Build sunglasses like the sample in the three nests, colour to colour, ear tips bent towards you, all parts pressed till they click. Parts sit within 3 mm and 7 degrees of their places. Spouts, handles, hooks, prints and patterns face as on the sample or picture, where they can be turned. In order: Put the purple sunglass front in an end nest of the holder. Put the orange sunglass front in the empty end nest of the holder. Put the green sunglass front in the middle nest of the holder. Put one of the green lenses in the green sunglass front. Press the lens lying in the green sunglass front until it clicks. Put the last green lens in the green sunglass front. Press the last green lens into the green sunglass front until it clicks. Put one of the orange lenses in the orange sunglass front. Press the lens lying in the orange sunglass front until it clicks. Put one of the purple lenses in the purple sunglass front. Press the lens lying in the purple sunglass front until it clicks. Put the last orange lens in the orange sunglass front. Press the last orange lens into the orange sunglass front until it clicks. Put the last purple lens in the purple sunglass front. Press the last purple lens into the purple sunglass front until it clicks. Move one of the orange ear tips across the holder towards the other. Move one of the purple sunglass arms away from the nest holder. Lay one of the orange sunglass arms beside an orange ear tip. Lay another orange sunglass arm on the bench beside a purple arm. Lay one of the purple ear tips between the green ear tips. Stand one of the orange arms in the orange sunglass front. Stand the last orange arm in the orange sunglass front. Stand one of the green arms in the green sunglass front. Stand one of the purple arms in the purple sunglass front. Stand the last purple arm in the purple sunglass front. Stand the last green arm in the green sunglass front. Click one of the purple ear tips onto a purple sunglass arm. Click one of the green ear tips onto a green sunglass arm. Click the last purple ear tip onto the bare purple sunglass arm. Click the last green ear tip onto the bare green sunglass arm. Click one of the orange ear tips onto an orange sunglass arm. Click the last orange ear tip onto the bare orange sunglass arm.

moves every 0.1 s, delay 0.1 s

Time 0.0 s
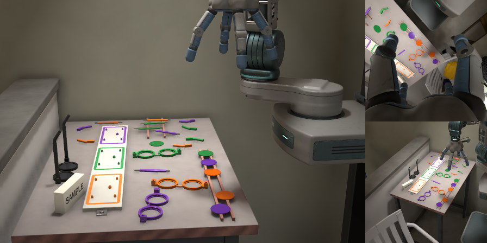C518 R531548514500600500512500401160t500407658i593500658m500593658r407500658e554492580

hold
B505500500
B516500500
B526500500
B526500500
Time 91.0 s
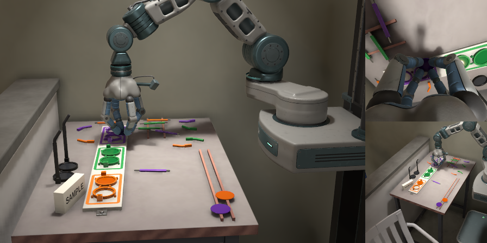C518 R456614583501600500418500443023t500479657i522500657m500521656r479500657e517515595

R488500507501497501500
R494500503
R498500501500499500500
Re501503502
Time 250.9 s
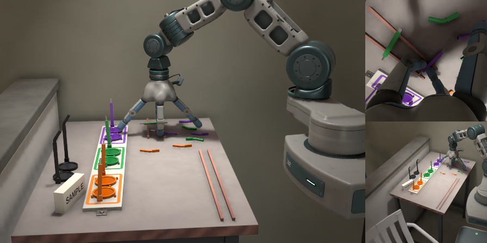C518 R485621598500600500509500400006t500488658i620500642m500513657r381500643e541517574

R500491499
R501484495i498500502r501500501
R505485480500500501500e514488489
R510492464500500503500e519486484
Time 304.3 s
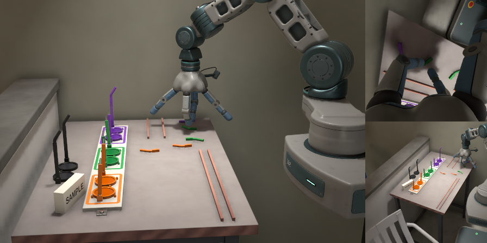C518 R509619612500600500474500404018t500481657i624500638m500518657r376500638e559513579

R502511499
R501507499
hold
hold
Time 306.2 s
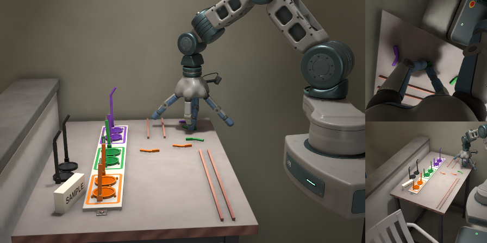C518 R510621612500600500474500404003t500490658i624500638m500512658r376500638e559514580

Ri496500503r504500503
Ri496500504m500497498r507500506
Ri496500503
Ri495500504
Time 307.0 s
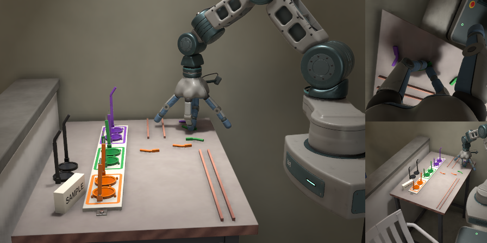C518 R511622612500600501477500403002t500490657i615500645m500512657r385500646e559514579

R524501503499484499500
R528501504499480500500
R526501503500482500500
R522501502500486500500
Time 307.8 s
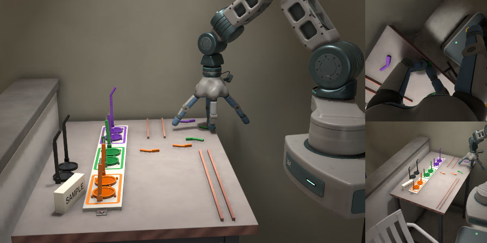C518 R526622614499600500509500400003t500490657i615500646m500512657r386500646e570510579

R508501501
hold
R501500500
R501500500
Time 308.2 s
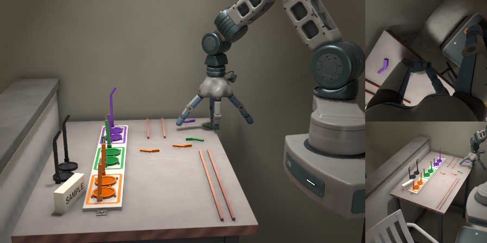C518 R528622614500600500509500400003t500490657i615500646m500512657r386500646e571510579

hold
hold
hold
Rt500501499m500498499
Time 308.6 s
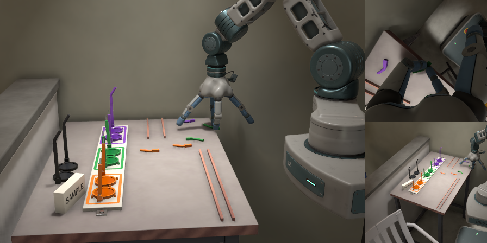C518 R529622614500600500508500400003t500490657i615500646m500512657r386500646e572510579

Rt500499500m500499500
Rt500498500m500502500
Rt500496500m500505500
hold
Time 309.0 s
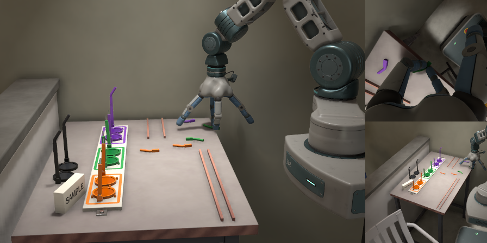C518 R529622614500600500508500400006t500488657i615500646m500514657r386500646e572510579

Rt500497500
hold
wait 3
R501500500
R504500501e505502500
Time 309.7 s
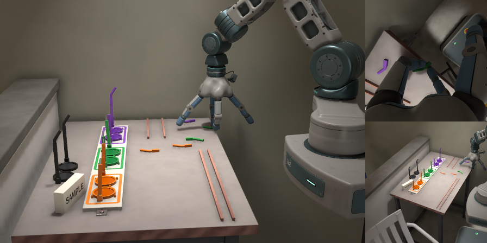C518 R529622614500600500508500400012t500485657i615500646m500517657r386500646e572510579

R506501501
R504504500
R501505500t500499500i502500499m500499500r498500499
R499503500i505500496r494500496
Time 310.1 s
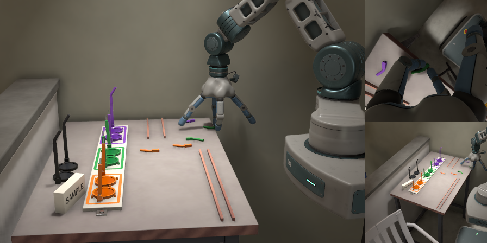C518 R530623614500600500508500400012t500485657i615500646m500517657r386500646e573510580

R500501500t500499500i507500495r493500495
hold
hold
R500500500t500504501i504500497m500496501r496500497
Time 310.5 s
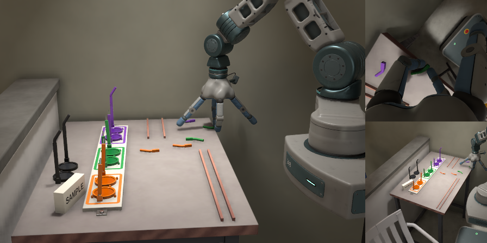C518 R530623614500600500508500400012t500484657i621500641m500516657r379500641e573510580

hold
Rt500505500m500496500
Rt500506500m500494500
Rt500502499m500497499
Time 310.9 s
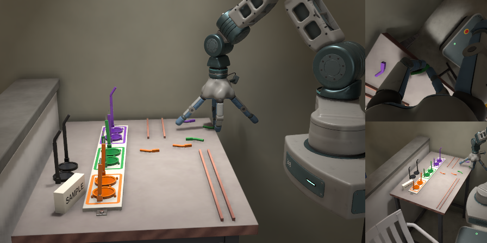C518 R530623614500600500508500400006t500488658i624500638m500513658r376500639e573510580

Rt500502498i499500501m500496497r501500501
Ri497500502m500496497r503500502
Ri497500503r503500503
Ri497500503r503500503
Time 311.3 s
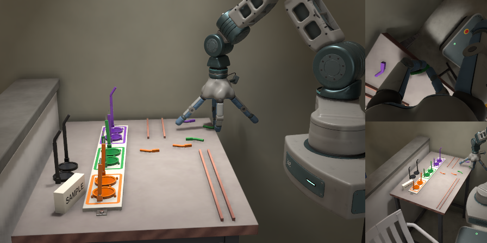C518 R530623614500600500508500400005t500488657i622500640m500513658r378500640e573510580

Ri495500504r505500504
Ri497500502r503500502
hold
R500501500500500502500i498500501r502500501
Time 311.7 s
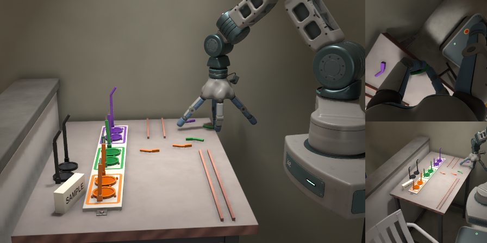C518 R530623614500600500508500400005t500488657i618500643m500513658r382500643e573510580

R502504500499500506500
R503507500499500509500t500502500i499500501r501500501
R502509500499500509500m500497499
R501509500499499508500i501500500r499500500
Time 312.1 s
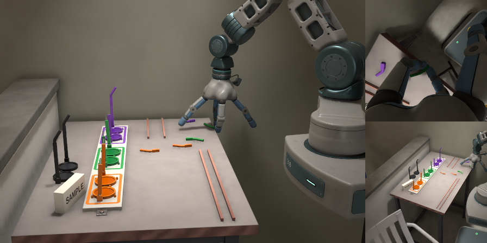C518 R531625614491600499508500400005t500488658i616500644m500512657r384500644e577510581

R501510500499499508500
R501510500500500507500
R500509500i501500499r499500499
R500506500i503500497r497500497
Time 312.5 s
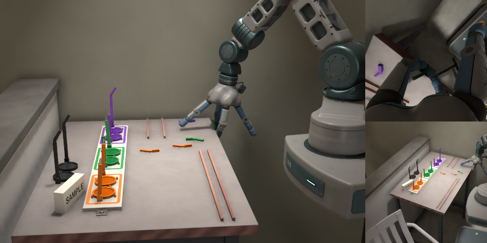C518 R531629614481598499509500400005t500489658i617500644m500513658r383500644e579512583

R500503500
R500501500i499500500r501500500
hold
hold
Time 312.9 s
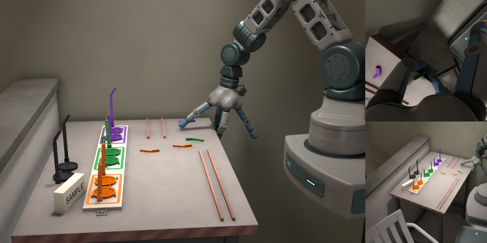C518 R531630614481598499509500400005t500489658i619500642m500513658r381500642e579512583

R500489500500500497500
R500477500500500494500
R498467500501500493500
R495465499500501493500
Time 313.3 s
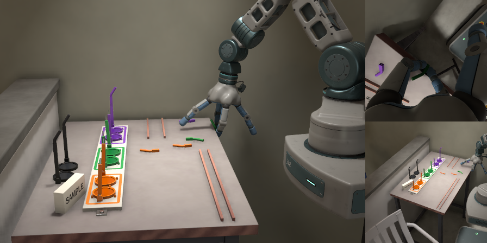C518 R531624614486599499509500400005t500489658i617500643m500513658r383500643e579509580

R485471498500504494500
R473479497500508496500
R460481490500511498500
R452478481500514500500e479500490
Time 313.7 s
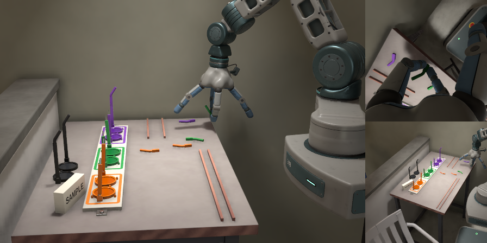C518 R523613613493600500501500400005t500489658i617500643m500513658r383500643e574506576

R452478467501515503500
R457481455501514506500
R461483447501512508500
R464484445501512508500
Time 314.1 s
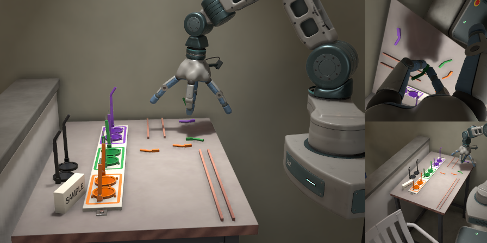C518 R504604598488599503481501402005t500489658i617500643m500513658r383500643e569504568

R465485445502512508500
R465486445502511508500
R465485445503511508500
R465485445503511508500
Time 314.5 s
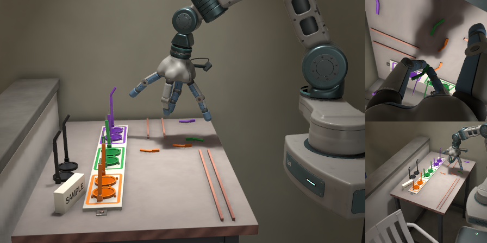C518 R489598576477597509464500407005t500489658i617500643m500513658r383500643e566501557

R465485444503511508500
R464485444504512508500
R464485444504512508500e474506472
R464486444505511507500e470510467
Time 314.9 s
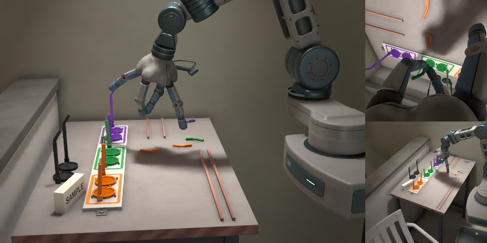C518 R474591553469593519449500414005t500489658i617500643m500513658r383500643e558501546

R466488448505511506500
R467491453504509506500
R470498470503506504500
R476504487
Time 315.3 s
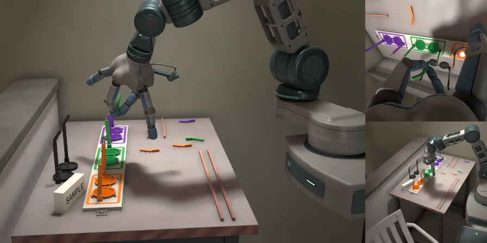C518 R460587532464589528437500422005t500489658i617500643m500513658r383500643e544505533

R484506497
R492504499500500501500
R497501499
hold
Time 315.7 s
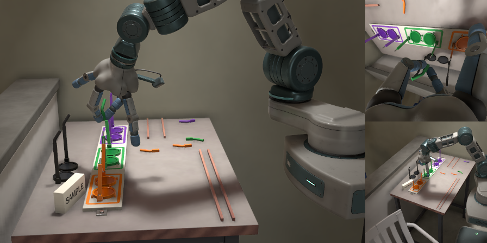C518 R454589530464588530436500423005t500489658i617500643m500513658r383500643e539507531

R499500501
hold
hold
hold
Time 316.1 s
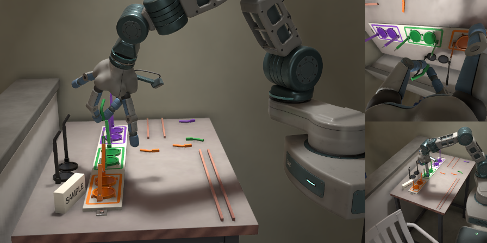C518 R454589531464588530436500423005t500489658i617500643m500513658r383500643e539507531

hold
R500501499501507501500t500503498i500500501m500494497r500500501
R500502499502514501500i499500501r501500501
R498503498504523501500t500504498i497500503r503500503
R498504498505529502500i496500503r504500503
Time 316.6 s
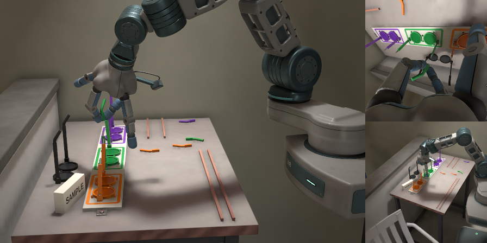C518 R454589531467587536426500432004t500489657i617500644m500512658r383500644e535509526

R497505498506533502500i496500503r504500503
R498505499506534501500
R497505499506531500500
R498505498505526500500
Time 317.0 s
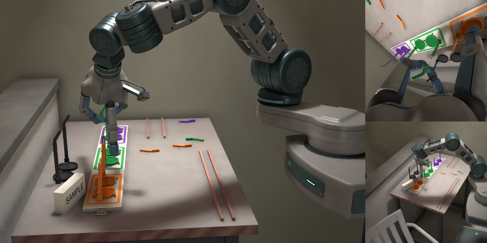C518 R453591531487584553404502472004t500489658i613500647m500512658r387500647e518518511

R500506498504517500500e475511475
R501507500502509500500i498500501m500494497r502500501e487506488
R500506501e494501495
R500504501501501500500e498499497
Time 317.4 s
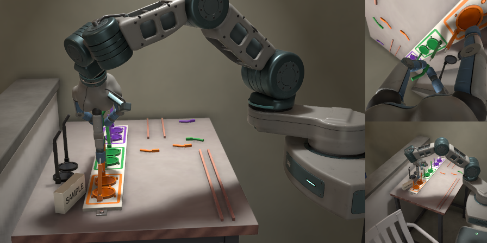C518 R453593530499582558400503494004t500489658i612500648m500512658r388500648e511521504

Re499497497
hold
hold
hold
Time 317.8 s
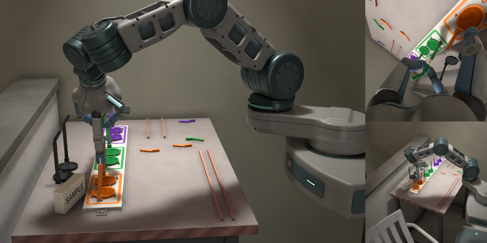C518 R453594531499581559400503494004t500489658i611500648m500512658r389500648e511520503

hold
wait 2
R500501499502500501500
R500502498503500502500
R500503498
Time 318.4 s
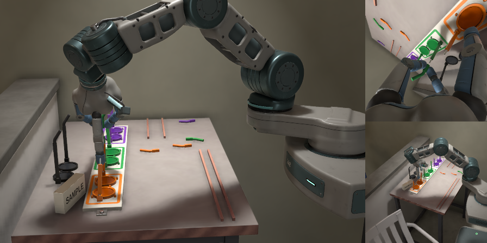C518 R453594530498580560400502494004t500489658i611500648m500512658r389500648e511520503

R500503500501500501500
R500503501
R500504500
R500505500
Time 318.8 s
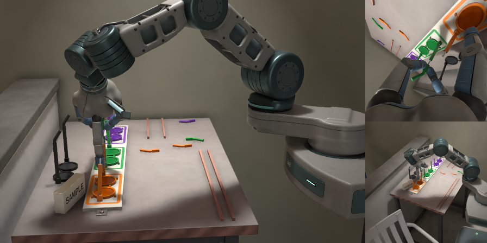C518 R453596530497579561400501494004t500489658i611500648m500512658r389500648e511521502

R500506500
hold
hold
R500500500
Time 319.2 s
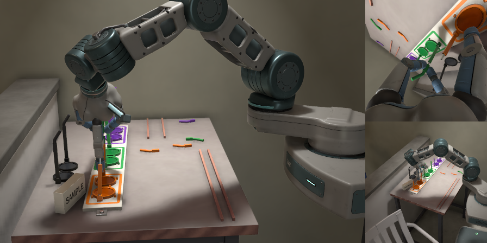C518 R453597530497579561400501494004t500489658i611500648m500512658r389500648e511522503

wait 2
R501501500500499501500t500506497m500490495
R502501499t500509495i496500503m500486492r504500503
R502501500t500510495i493500504m500485492r507500504
Ri493500504r507500504
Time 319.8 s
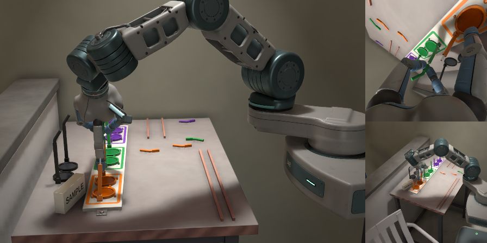C518 R454597530496579561400500493003t500489657i609500649m500512657r391500649e512521503

R500500500i493500504r507500504
Ri493500504m500485492r507500504
hold
R500501500
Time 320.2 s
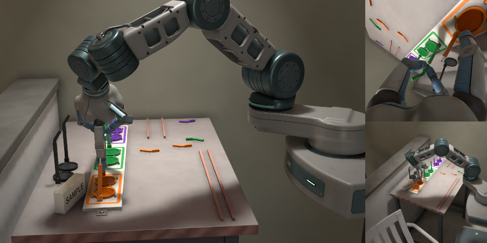C518 R454598530496579561400500493003t500490657i601500654m500512657r399500654e512521503

R500504500
R500507500
R500509500500499500500
R500509500
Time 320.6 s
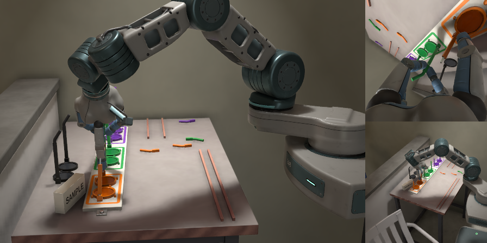C518 R454599530496579561400500493003t500490657i599500655m500512657r401500655e512522503

R500510500t500510495i499500500m500484491r501500500
R500511501t500512493m500481489
R500510501500500499500t500514492m500478487
Rt500516490m500475484
